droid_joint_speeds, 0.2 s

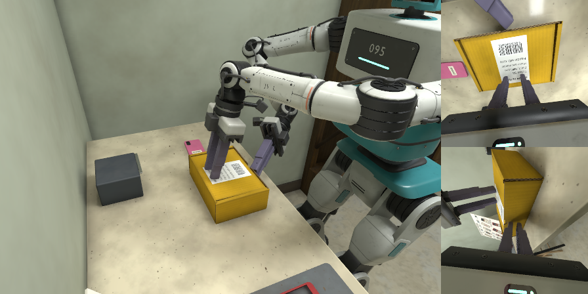R joints 69 47 -122 126 -43 -49 33, 433 -30 47, 71 63 -30, -37 -2 -93, 10. L joints 88 2 -91 67 77 -83 69, 567 -23 85, 22 1 -97, -6 100 0, 32. Torso joints 334. Base. Camera 745 541 540, -28 -79 -54, -95 32 1

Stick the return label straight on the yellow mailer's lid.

[0.00, 0.00, 0.00, 0.00, 0.00, 0.00, 0.00, 0.92, 0.00, 0.13, 0.01, 0.47, -0.05, -0.08, 0.33, 0.75, 0.000, 0.000, 0.000, 0.00]
